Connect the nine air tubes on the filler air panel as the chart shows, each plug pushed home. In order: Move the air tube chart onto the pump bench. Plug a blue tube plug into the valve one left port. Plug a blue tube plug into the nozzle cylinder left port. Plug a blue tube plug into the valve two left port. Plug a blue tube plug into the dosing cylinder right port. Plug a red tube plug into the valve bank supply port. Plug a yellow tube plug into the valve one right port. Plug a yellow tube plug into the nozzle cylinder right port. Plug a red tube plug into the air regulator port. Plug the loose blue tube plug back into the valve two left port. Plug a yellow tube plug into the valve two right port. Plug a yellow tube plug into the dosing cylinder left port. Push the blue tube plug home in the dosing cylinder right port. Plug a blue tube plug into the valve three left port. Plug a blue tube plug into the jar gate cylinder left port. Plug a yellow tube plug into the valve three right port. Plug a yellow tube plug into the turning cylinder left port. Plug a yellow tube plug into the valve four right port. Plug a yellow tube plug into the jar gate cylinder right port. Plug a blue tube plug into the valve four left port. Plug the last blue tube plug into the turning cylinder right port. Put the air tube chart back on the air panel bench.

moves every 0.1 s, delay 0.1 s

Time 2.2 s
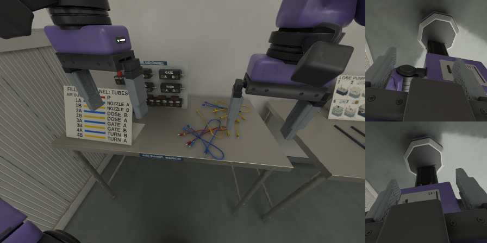C538 R541540299500600500597500475094e596515244 L471531304500600500597500475094e406520276 E515538

hold
R500498500 L500498500
R500494500e500494500 L500494500e500494500
R500487500e500487500 L500487500e500487500
R500479500e500479500 L500479500e500479500
R500471499e499473500 L500471499e501472498
R500465500e497469499 L500466499e503468497
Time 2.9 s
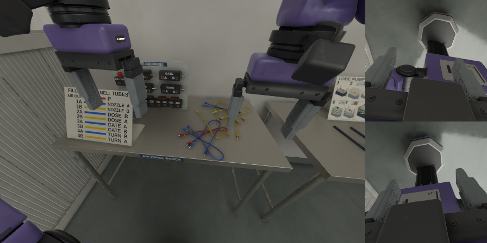C538 R541540299500600500597500475094e596515244 L471531304500600500597500475094e406520275 E515538

R500466500e498468499 L500466499e502467497
R500466500e498468499 L500466500e502468498
R500468500e499469500 L500467500e501469499
R500470500e500470500 L500470500e500470500
R500470500e500470500 L500470500e500470500
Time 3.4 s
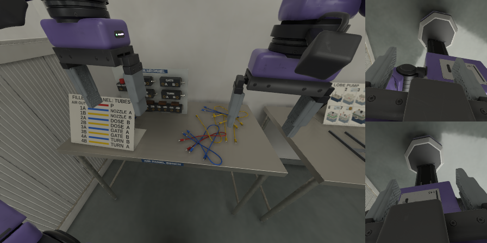C538 R541538299500600500597500475094e595515244 L471530304500600500597500475094e406519275 E515538

R500471500e501470500 L500471500e500470500
R500470500e501470500 L500470500e500470500
R500470500e501470500 L500470500e500470500
R500469500e500470500 L500469500e500470500
R500471500e501470500 L500470500e500470500
